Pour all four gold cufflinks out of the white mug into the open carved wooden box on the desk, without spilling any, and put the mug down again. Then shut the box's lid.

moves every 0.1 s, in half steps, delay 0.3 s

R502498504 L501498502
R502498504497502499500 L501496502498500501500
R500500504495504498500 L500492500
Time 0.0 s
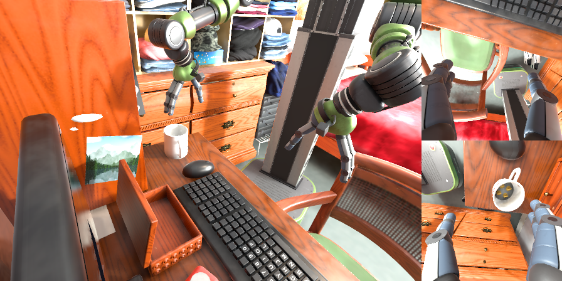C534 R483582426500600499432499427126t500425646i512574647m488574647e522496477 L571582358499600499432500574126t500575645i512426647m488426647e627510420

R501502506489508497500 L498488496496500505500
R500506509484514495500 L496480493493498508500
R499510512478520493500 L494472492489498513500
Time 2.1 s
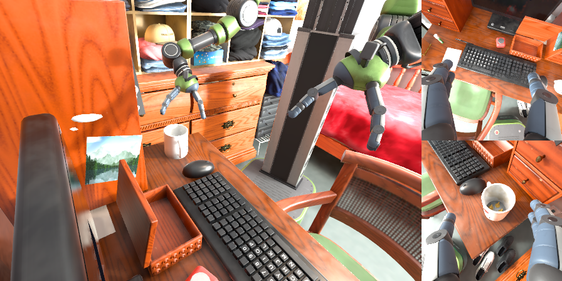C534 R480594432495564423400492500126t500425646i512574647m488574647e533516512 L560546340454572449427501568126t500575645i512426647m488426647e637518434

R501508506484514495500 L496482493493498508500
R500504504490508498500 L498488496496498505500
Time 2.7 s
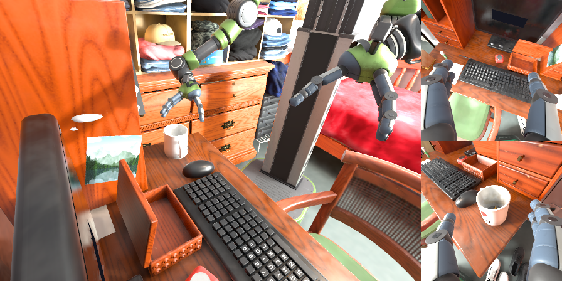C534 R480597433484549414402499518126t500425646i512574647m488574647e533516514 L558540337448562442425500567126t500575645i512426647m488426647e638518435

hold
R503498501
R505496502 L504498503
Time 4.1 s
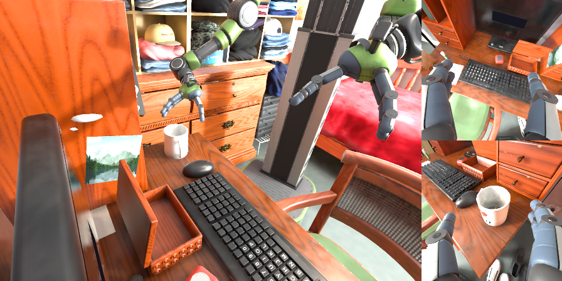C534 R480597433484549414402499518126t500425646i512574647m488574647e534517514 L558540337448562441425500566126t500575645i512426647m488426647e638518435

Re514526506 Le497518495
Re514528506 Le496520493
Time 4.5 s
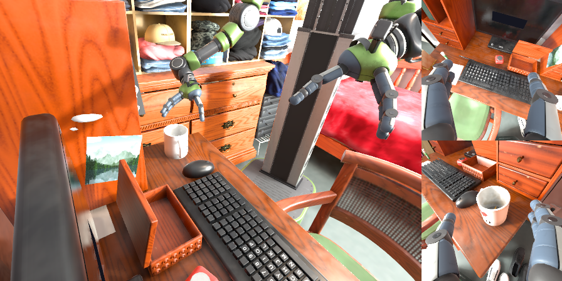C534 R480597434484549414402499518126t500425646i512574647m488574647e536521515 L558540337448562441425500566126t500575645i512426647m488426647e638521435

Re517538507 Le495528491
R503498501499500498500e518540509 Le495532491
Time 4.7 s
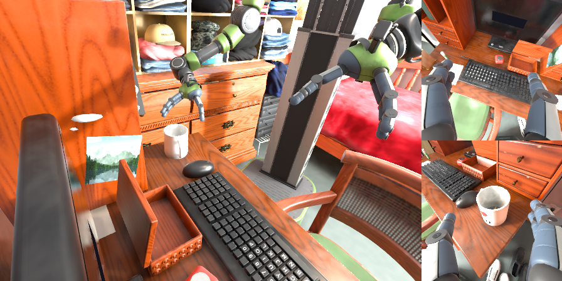C534 R480597434484549414402499518126t500425646i512574647m488574647e538524516 L558540337448562441425500566126t500575645i512426647m488426647e638523434

Re518544509 Le494534489
Re518546509 Le494536488
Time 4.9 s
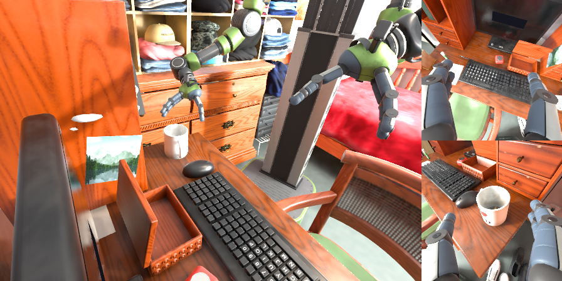C534 R480597434484549414402499518126t500425646i512574647m488574647e540527517 L558540337448562441425500566126t500575645i512426647m488426647e637526434

Re518548509 Le494536488
Re518548509 L501496502e493538486
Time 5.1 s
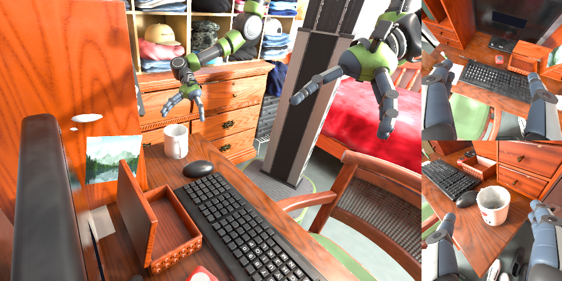C534 R480597434484549414402500518126t500425646i512574647m488574647e541530518 L558540337448562441425500566126t500575645i512426647m488426647e637529433

R500496500e517550507 Le492540484
Re515552508 Le491542482
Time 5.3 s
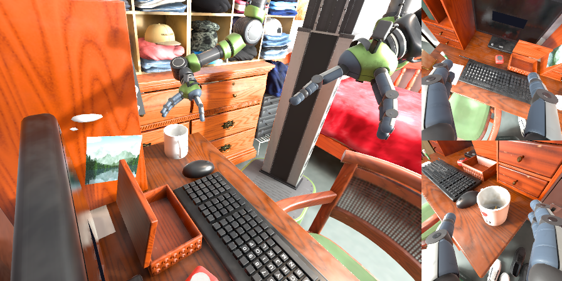C534 R480597434484549414402500518126t500425646i512574647m488574647e542532518 L558540337448562441425500566126t500575645i512426647m488426647e637530433

Re515554508 Le491542482
Re514554506 Le490542480
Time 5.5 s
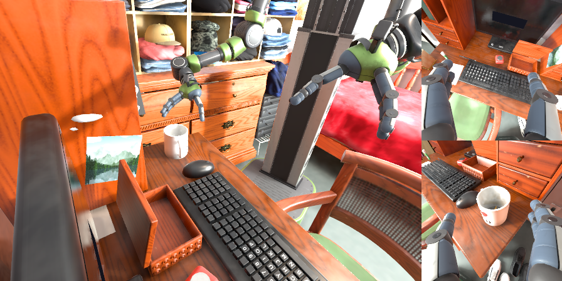C534 R480597434484549414402500518126t500425646i512574647m488574647e545539519 L558539337448562441425500566126t500575645i512426647m488426647e636535431

Re512554505 Le489542479
Re512554505 Le489542479
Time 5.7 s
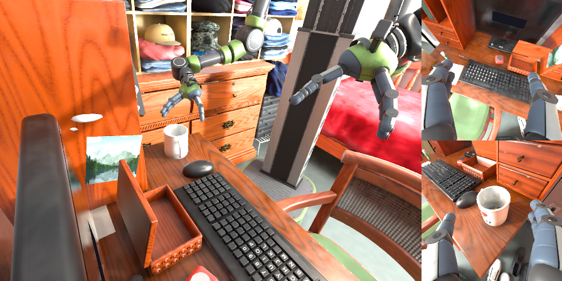C534 R480597433484549414402500518126t500425646i512574647m488574647e546543520 L558540337448562441425500566126t500575645i512426647m488426647e635539430

Re509554504 Le491542478
Re509554504 Le488542477
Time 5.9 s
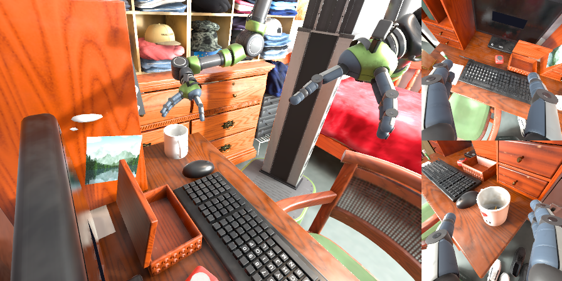C534 R480597433484549414402500518126t500425646i512574647m488574647e547548521 L558539337448562441425500566126t500575645i512426647m488426647e635543428

R501498502e506554503 Le489540474
Re505554502 Le489540474
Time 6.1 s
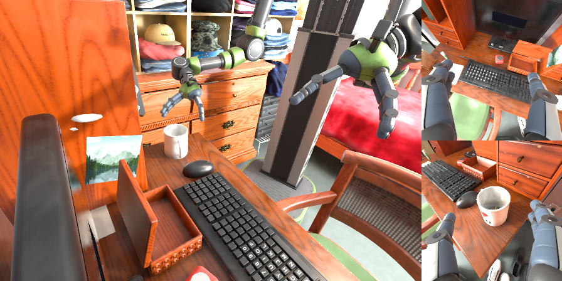C534 R480597433484549414402500518126t500425646i512574647m488574647e548553521 L558539337448562441425500566126t500575645i512426647m488426647e634546426

Re504554503 Le489538474
Re503554501 Le489538474
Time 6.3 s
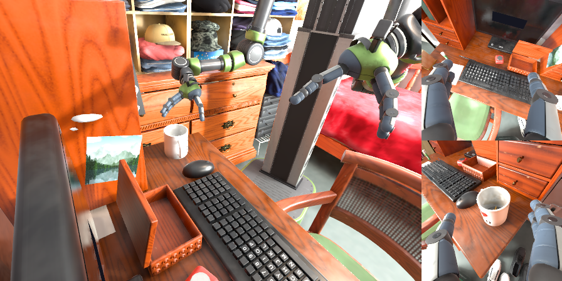C534 R480597433484549414402500518126t500425646i512574647m488574647e549557521 L558540337448562441425500566126t500575645i512426647m488426647e633550425

Re500554500 Le488538472
Re500554500 Le488536472
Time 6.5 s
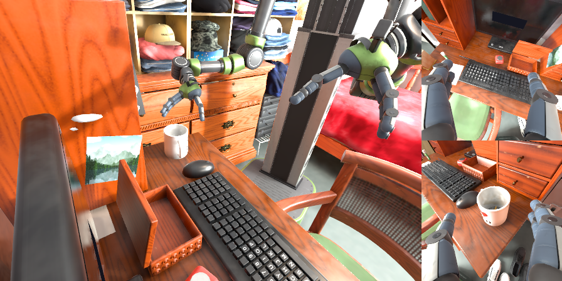C534 R480597433484549414402500518126t500425646i512574647m488574647e549562522 L558539337448562441425500566126t500575645i512426647m488426647e632553423

Re499552498 Le488536472
Re497552499 Le488534472
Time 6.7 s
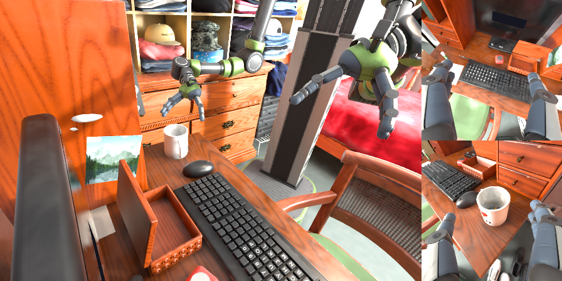C534 R480597434484549414402500518126t500425646i512574647m488574647e550567522 L558539337448562441425500566126t500575645i512426647m488426647e631557420

Re496552497 Le487534471
Re495552498 Le487532471
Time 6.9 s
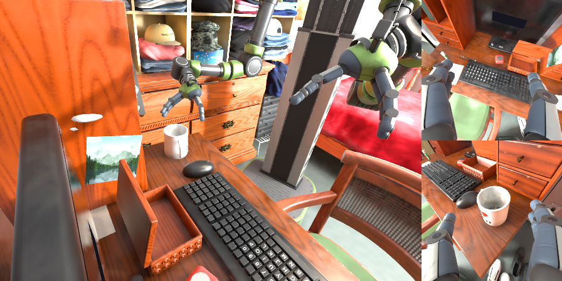C534 R480597434484549414402500518126t500425646i512574647m488574647e550571522 L558539337448562441425500566126t500575645i512426647m488426647e630560418

Re494552497 Le487532471
Re494552497 Le487530471
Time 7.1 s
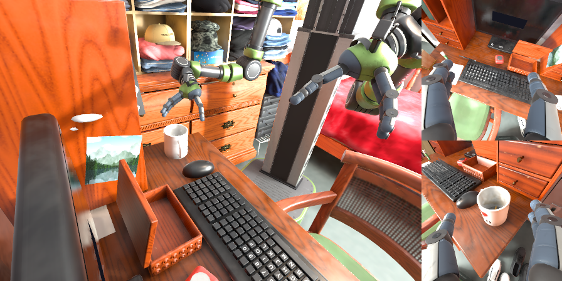C534 R480597434484549414402500518126t500425646i512574647m488574647e550576522 L558539337448562441425500566126t500575645i512426647m488426647e629563416

Re491552496 Le487530471
Re491552496 Le487528471
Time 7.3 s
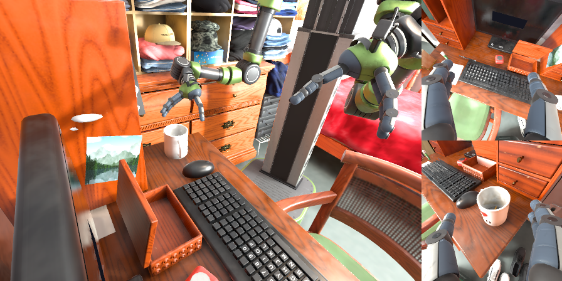C534 R480597434484549414402500518126t500425646i512574647m488574647e549580521 L558539337448562441425500566126t500575645i512426647m488426647e627565413

Re488550495 Le487528471
Re488550495 Le487526471
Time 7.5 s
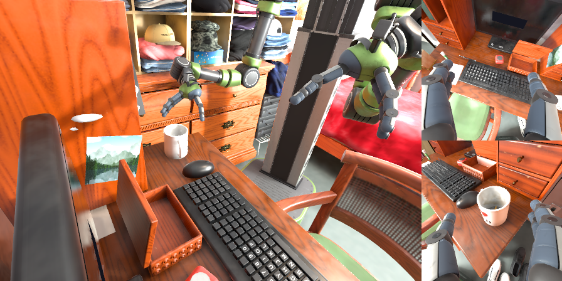C534 R480597434484549414402500518126t500425646i512574647m488574647e549584521 L558540337448562441425500566126t500575645i512426647m488426647e626568411

Re487550493 Le487526471
R503500501e486550494 Le487524471
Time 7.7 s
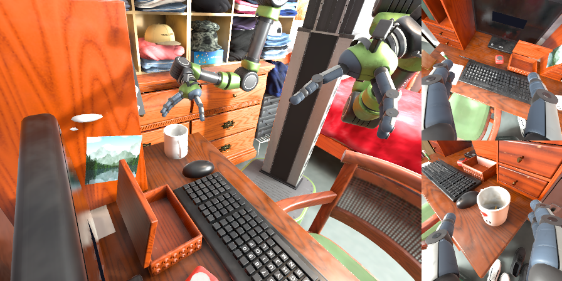C534 R480597434484549414402500518126t500425646i512574647m488574647e548589521 L558540337448562441425500566126t500575645i512426647m488426647e625571408

Re485550492 Le487524471
Re485550492 L501500502e487524471
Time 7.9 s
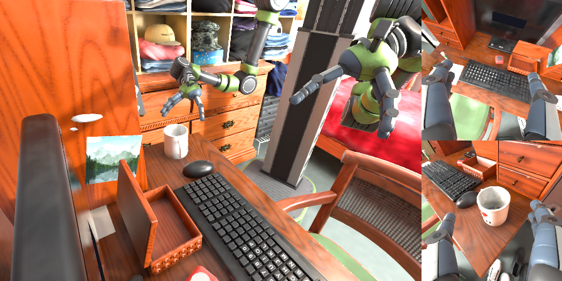C534 R480597433484549414402500518126t500425646i512574647m488574647e547593520 L558539337448562441425500566126t500575645i512426647m488426647e624573406

Re482548491 Le487522471
Re482544491 Le488520472
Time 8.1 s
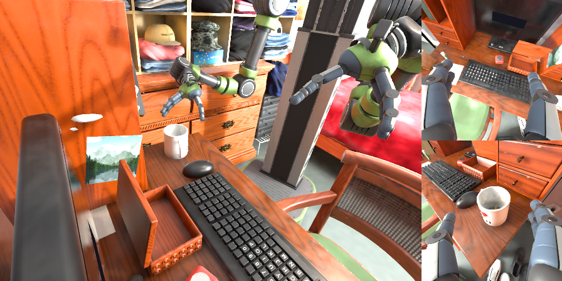C534 R480597433484549414402500518126t500425646i512574647m488574647e546595520 L558539337448562441425500566126t500575645i512426647m488426647e623574405

Re483538493 Le490516476
Re485534492 Le492514480
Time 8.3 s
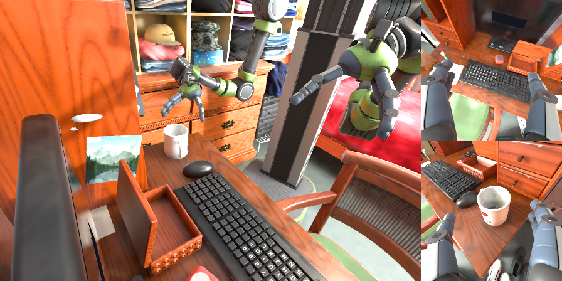C534 R480597433484549414402500518126t500425646i512574647m488574647e544601519 L558540337448562441425500566126t500575645i512426647m488426647e621577401

Re486530494 Le493512481
R501500502e487528493 Le494512483
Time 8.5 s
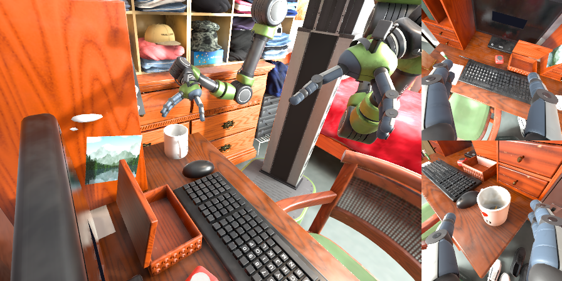C534 R480597433484549414402500518126t500425646i512574647m488574647e543605518 L558540337448562441425500566126t500575645i512426647m488426647e620578399

Re488524495 Le494510485
Re488522495 Le495508487
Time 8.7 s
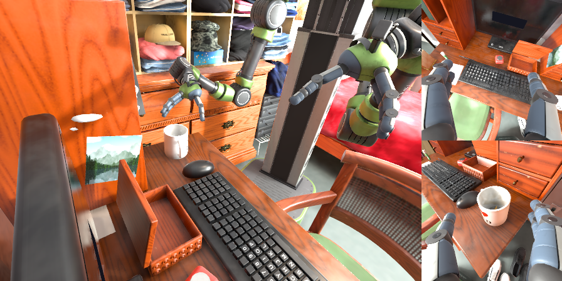C534 R480597433484549414402500518126t500425646i512574647m488574647e542608518 L558540337448562441425500566126t500575645i512426647m488426647e620579397

hold
Re491516496 Le497506490
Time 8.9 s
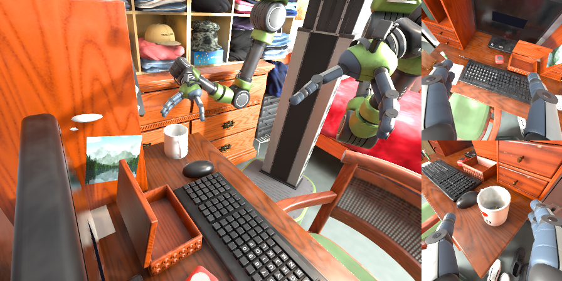C534 R480597433484549414402500518126t500425646i512574647m488574647e541610517 L558540337448562441425500566126t500575645i512426647m488426647e619580396

hold
Re494514497 Le496508493
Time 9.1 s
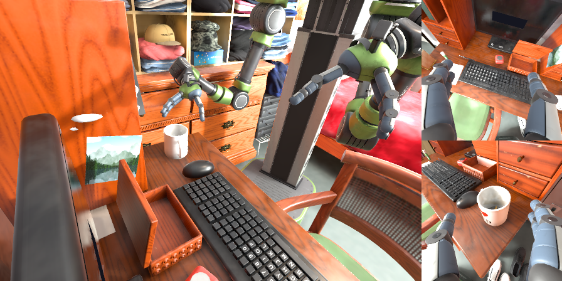C534 R480597433484549414402500518126t500425646i512574647m488574647e540612517 L558540337448562441425500566126t500575645i512426647m488426647e618581395

L503500501
hold
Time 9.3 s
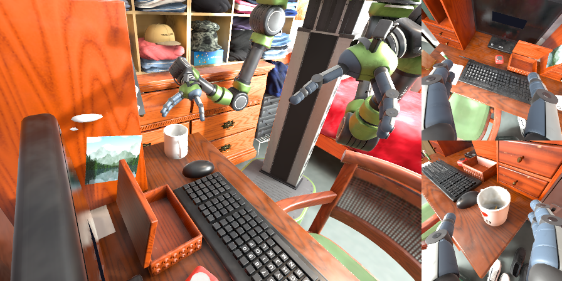C534 R480597433484549414402500518126t500425646i512574647m488574647e540612517 L558539337448562441425500566126t500575645i512426647m488426647e618581395

hold
hold
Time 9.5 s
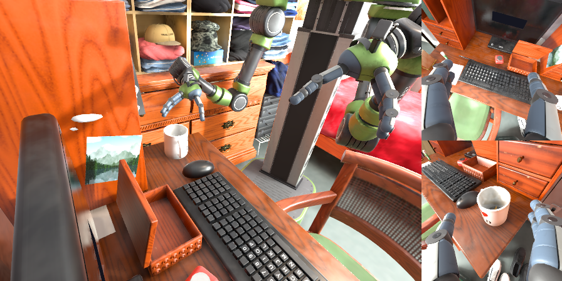C534 R480597433484549414402500518126t500425646i512574647m488574647e539614517 L558540337448562441425500566126t500575645i512426647m488426647e618581394

R501506497t500501500i500499500m500499500
R497514490t500506502i500496501m500496501
R495528478t500503500i500497500m500497500
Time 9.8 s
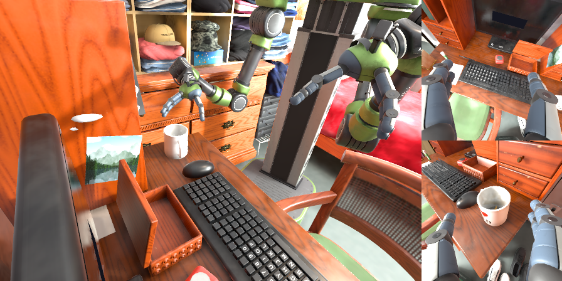C534 R480597433484549414402500518126t500425646i512574647m488574647e539614517 L558540337448562441425500566126t500575645i512426647m488426647e618581394

R491538464t500502501i500499501m500499501
R489550452t500508502i500494502m500494502
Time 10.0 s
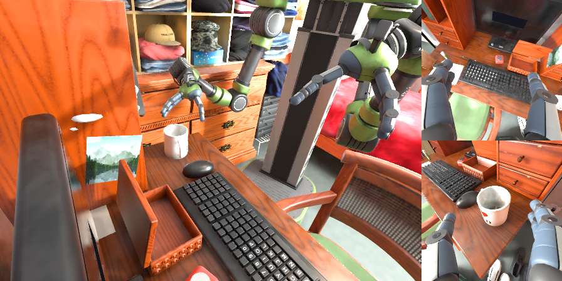C534 R480598433484549414402500518126t500427646i512572647m488572647e539614516 L558540337448562441425500566126t500575645i512426647m488426647e618582394

R487554444t500503499i500497499m500497499
R488552446i500493499m500493499
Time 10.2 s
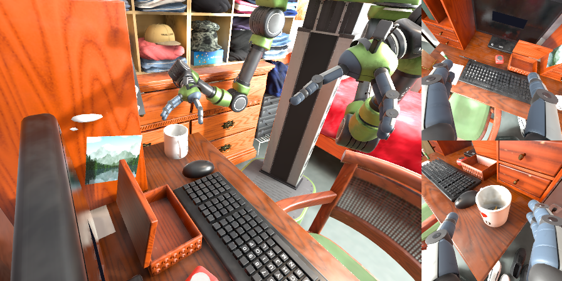C534 R480600431484549414402500518124t500429646i512570647m488570647e539614516 L558540337448562441425500566126t500575645i512426647m488426647e618582394

R490544451t500503498
R495532464t500503499
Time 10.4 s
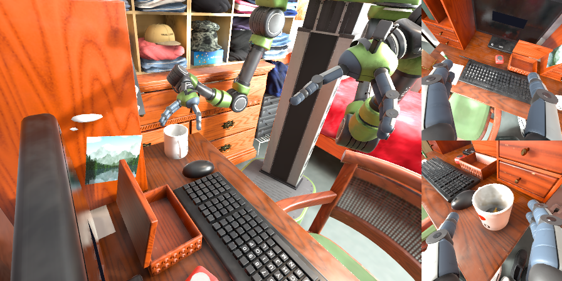C534 R478605425485549414402500518116t500434648i512567648m488567648e539613515 L558540337448562441425500566126t500575645i512426647m488426647e618582394

R498520474t500504500i500497500m500497500
R498510488i500498500m500498500
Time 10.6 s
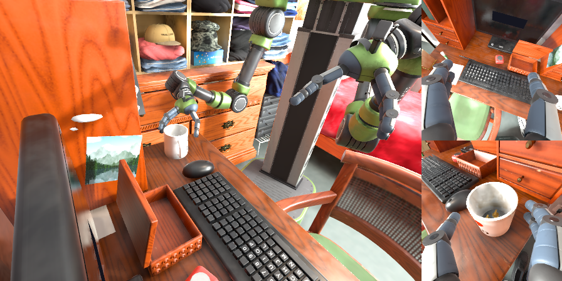C534 R477609422485549414402500518114t500433646i512564647m488564647e538613514 L558540337448562441425500566126t500575645i512426647m488426647e618582394

Rt500510502i500492501m500492501
Rt500503500i500499500m500499500
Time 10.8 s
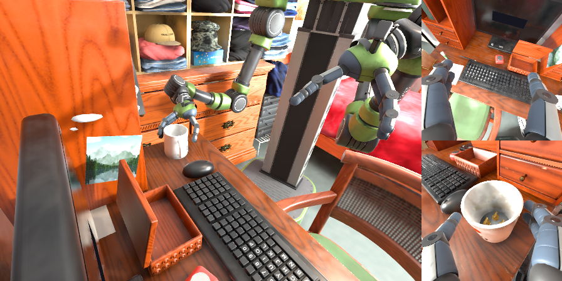C534 R477612418485549414402500518109t500436646i512563647m488563647e538613512 L558540337448562441425500566126t500575645i512426647m488426647e618582394

Rt500509501i500494501m500494501
Rt500503499i500496499m500496499
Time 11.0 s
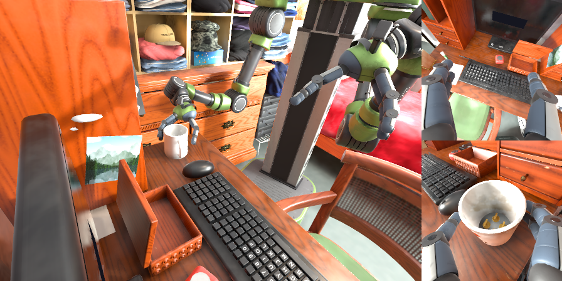C534 R476612417484549414402500518104t500439646i512560647m488560647e537613512 L558540337448562441425500566126t500575645i512426647m488426647e618582394

Rt500509499i500491499m500491499
Rt500508499i500491499m500491499
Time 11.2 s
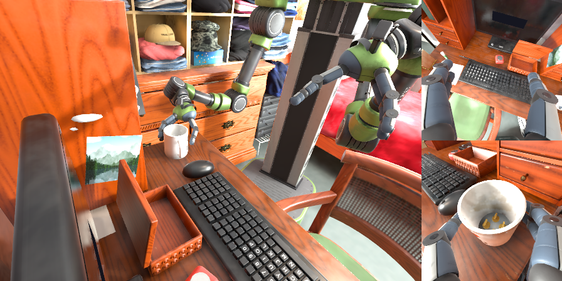C534 R476612417484549414402500518099t500442647i512558647m488558647e537613512 L558540337448562441425500566126t500575645i512426647m488426647e618582394

Rt500509500i500489500m500489500
Ri500495500m500495500
